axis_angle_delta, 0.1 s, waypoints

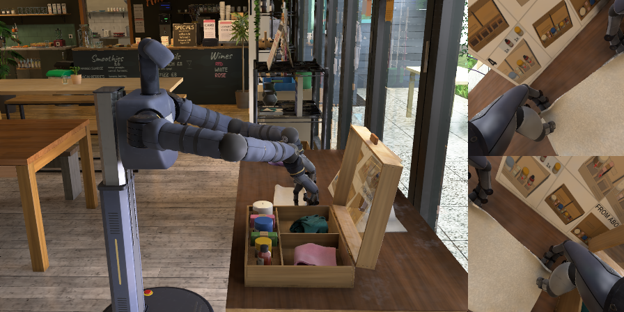R 627 -93 32, -24 -1 -97, 97 4 -24, 27, tips 15 26 124, 24 68 125, 6 68 125, -10 41 63, -21 39 59. L 641 122 31, -24 3 -97, -96 11 24, 27, tips 15 -26 124, 24 -68 126, 6 -68 125, -10 -40 65, -21 -39 59. Base. Camera 472 -1739 743, -6 95 -30, 100 6 -2

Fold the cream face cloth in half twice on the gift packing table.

right position: 0.8 0.1 0.0; rotation: 0.15 -0.99 -0.01 2.0; thumb: 0.0 -0.1 0.0; index: 0.0 0.0 0.0; middle: 0.0 0.1 0.0; ring: 0.0 0.0 0.2; little: 0.0 0.0 0.1
left position: 0.8 0.0 -0.1; rotation: -0.03 -1.00 0.01 2.8; thumb: 0.0 0.0 0.0; index: 0.0 -0.1 0.0; middle: 0.0 -0.1 0.0; ring: 0.0 0.0 0.1; little: 0.0 0.0 0.0
base: 0.0 0.0 0.0
